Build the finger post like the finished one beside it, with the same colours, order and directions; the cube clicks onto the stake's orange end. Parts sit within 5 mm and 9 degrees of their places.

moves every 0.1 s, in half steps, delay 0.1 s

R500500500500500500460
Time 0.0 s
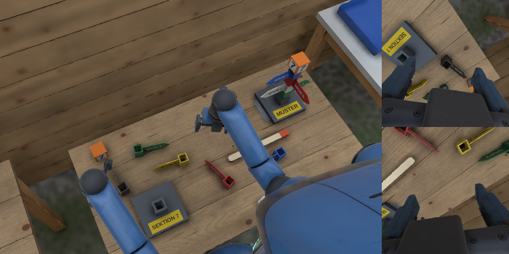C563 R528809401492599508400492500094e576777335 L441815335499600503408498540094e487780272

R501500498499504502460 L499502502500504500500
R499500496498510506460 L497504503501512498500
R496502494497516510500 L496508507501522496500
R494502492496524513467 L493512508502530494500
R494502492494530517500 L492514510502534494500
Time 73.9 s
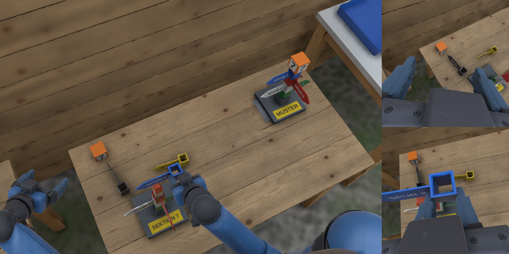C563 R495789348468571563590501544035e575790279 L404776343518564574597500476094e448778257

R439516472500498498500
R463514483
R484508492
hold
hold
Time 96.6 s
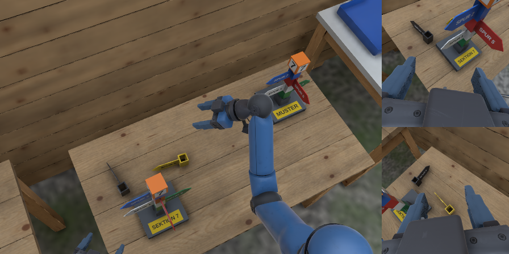C563 R514782399426564518523500597062e569799331 L445807303525563574595500468094e486817227

hold
hold
hold
hold
hold
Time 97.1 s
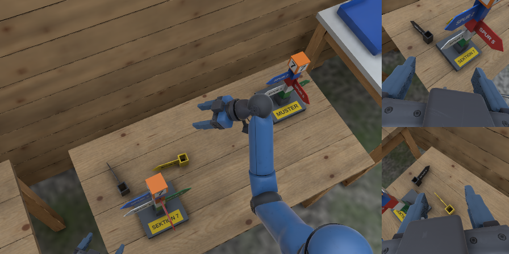C563 R514782399426564518523500597062e569799331 L445807303525563574595500468094e486817227

done
